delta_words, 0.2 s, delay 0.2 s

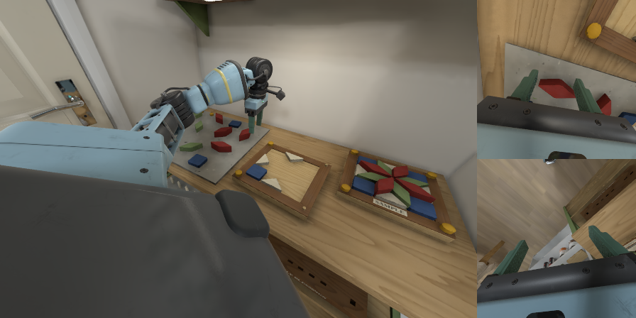R 293 141 -111, 0 100 0, -37 0 93, 110. L 70 318 609, 1 100 0, -48 0 -88, 64. Base. Head 68 39. Camera 1203, 0 63 78, 100 0 0

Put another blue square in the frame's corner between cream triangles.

L left 55 away 76 ccw 4 B500500500 E499500
